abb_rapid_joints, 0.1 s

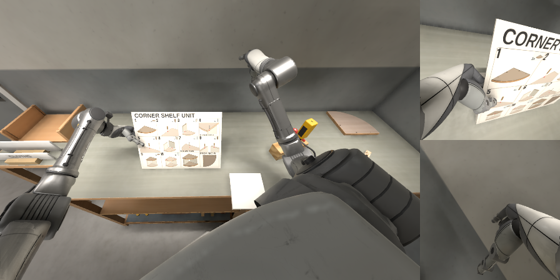R joints 12 39 17 126 16 -67 6, 607 -544 387, 59 -37 -72, 78 4 62, 73, tips 9 -10 133, 17 112 134, 7 47 80, -11 43 71. L joints 54 17 -32 63 75 -83 29, 679 7 128, -67 -42 -62, -74 45 50, 0, tips 17 -40 133, 24 -54 135, 7 -56 134, -11 -55 132. Torso joints 825. Base. Head -32 50. Camera 121 -43 698, 54 -34 -77, -53 -85 0
T_ROB_R: MoveAbsJ [11.6,39.0,17.4,125.9,15.6,-67.3,6.0], vmax, fine, tool0;
T_ROB_R: g_MoveTo 73.4;
T_ROB_R: Set_thumb [8.8,-9.9,132.8];
T_ROB_R: Set_index [16.5,112.3,134.3];
T_ROB_R: Set_middle [6.5,47.1,80.4];
T_ROB_R: Set_ring [-10.8,43.2,71.4];
T_ROB_L: MoveAbsJ [53.7,17.0,-31.9,62.5,75.4,-83.1,29.2], vmax, fine, tool0;
T_ROB_L: g_MoveTo 0.0;
T_ROB_L: Set_thumb [16.9,-40.3,133.3];
T_ROB_L: Set_index [23.9,-54.3,134.9];
T_ROB_L: Set_middle [6.7,-55.5,133.7];
T_ROB_L: Set_ring [-11.1,-54.8,131.9];
Set_torso [824.7];
Set_base [0.0,0.0,0.0];
Set_head [-31.9,50.4];

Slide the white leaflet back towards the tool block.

T_ROB_R: g_MoveTo 73.8;
T_ROB_R: Set_thumb [8.8,-10.7,132.8];
T_ROB_R: Set_index [16.5,112.3,134.4];
T_ROB_R: Set_middle [6.2,46.6,80.3];
T_ROB_R: Set_ring [-10.8,43.2,71.3];
T_ROB_L: MoveAbsJ [53.3,16.8,-32.1,63.5,75.1,-83.0,30.0], vmax, fine, tool0;
T_ROB_L: g_MoveTo 0.1;
T_ROB_L: Set_thumb [17.9,-59.3,126.3];
T_ROB_L: Set_index [21.9,-42.3,129.9];
T_ROB_L: Set_middle [5.6,-51.7,132.8];
T_ROB_L: Set_ring [-11.1,-49.8,130.0];
Set_base [0.0,0.1,0.0];
